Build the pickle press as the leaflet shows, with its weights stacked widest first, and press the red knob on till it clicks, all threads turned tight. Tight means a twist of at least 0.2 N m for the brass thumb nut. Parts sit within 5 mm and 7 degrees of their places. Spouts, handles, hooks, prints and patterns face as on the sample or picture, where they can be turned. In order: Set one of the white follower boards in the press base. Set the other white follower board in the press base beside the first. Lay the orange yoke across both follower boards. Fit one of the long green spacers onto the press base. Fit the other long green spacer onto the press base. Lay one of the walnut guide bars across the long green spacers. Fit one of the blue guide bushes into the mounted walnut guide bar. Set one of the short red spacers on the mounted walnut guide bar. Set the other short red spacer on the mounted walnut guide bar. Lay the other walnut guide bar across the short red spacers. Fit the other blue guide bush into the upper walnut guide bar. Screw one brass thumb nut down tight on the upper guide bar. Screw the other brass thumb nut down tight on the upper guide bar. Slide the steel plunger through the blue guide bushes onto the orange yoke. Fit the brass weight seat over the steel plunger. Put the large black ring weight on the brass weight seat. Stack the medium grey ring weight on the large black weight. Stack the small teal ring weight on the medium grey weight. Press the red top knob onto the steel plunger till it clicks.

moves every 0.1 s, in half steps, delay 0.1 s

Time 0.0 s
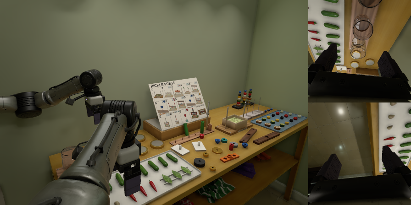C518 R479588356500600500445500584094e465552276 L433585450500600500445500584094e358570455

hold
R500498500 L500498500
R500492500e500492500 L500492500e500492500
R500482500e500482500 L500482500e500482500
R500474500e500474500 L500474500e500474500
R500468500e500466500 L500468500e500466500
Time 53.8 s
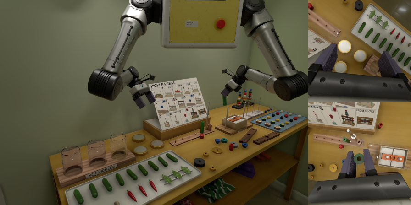C518 R614581544453580537562500579020e645543446 L491581491552579468450498414094e454539425

R600498529504490505500
R599500537504490505500
R597500544504490505500
R592498550504490505500
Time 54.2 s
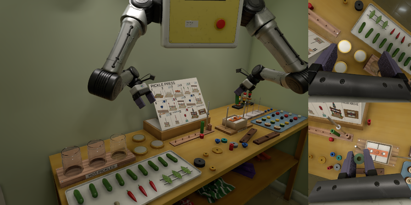C518 R636581552447577535555500583020e659538454 L491581491552579468450498413094e454539425

R589498555504492505500
R589500559504492505500
R587500562503492503500
R584500559503494503500
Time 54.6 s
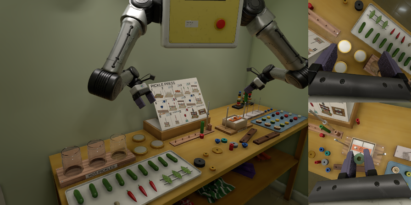C518 R656581565441574533550500587020e667536470 L491581491552579468450498414094e454539425

R577500554503492503500
R560504541503492503500
R539508526501494504500
R519510509501496502500
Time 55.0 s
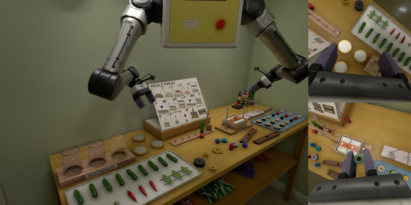C518 R669582574437571531545500589020e670534484 L491581491552579468450498414094e454539425

R507506502
R500502500500498500500
hold
hold
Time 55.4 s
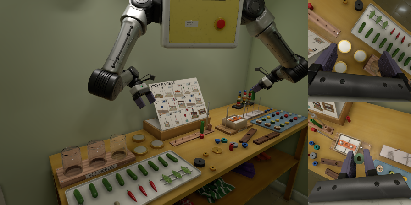C518 R670582574436571531543500590020e670534485 L491581491552579468450498414094e454539425

R492502502
R479504508
R469506515
R465506517
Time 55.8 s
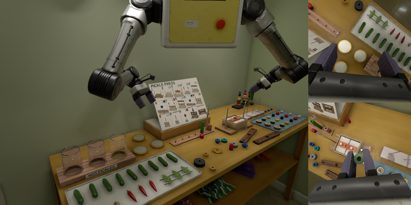C518 R666583576436571531543500590020e669535486 L491581491552579468450498414094e454539425

R469508515
R474510512
R483512507
R494512502
